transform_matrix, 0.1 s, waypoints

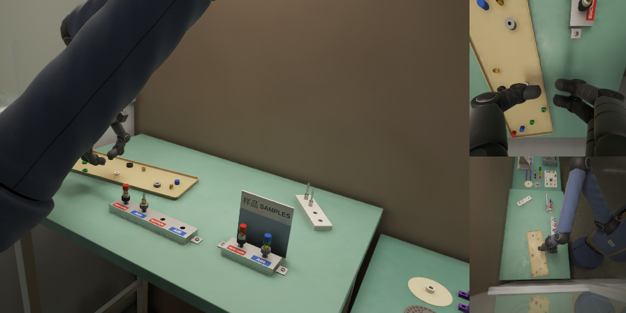R 608 -440 75, 0 -1 -100, -64 77 0, 21, tips 0 -23 159, 15 21 160, -15 20 160. Base. Camera -394 -479 501, 88 -30 -37, -28 -95 9
matrix: -0.772 -0.636 -0.004 0.608 -0.636 0.772 -0.006 -0.440 0.007 -0.002 -1.000 0.075; gripper: 0.021; thumb: 0.000 -0.023 0.159; index: 0.015 0.021 0.160; middle: -0.015 0.020 0.160
base: 0.000 0.000 0.000

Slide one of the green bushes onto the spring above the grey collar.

matrix: -0.780 -0.626 0.012 0.633 -0.626 0.780 -0.002 -0.429 -0.008 -0.009 -1.000 0.070; gripper: 0.020; middle: -0.015 0.020 0.159
